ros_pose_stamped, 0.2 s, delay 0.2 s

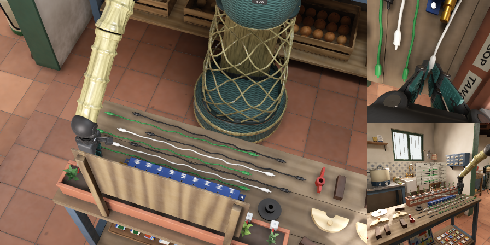R 872 -534 828, 0 -4 -100, 99 -15 0, 11. Base. Camera 1556 -59 2308, -51 -10 -85, -18 98 0
pose: {position: {x: 0.8724, y: -0.5342, z: 0.8284}, orientation: {x: 0.759, y: 0.651, z: -0.013, w: 0.012}}
gripper: {position: 0.0109}
base: {forward: 0.0000, left: 0.0000, turn_left: 0.000}

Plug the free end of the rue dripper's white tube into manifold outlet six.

pose: {position: {x: 0.8556, y: -0.5145, z: 0.9023}, orientation: {x: 0.772, y: 0.636, z: -0.014, w: 0.013}}
gripper: {position: 0.0004}
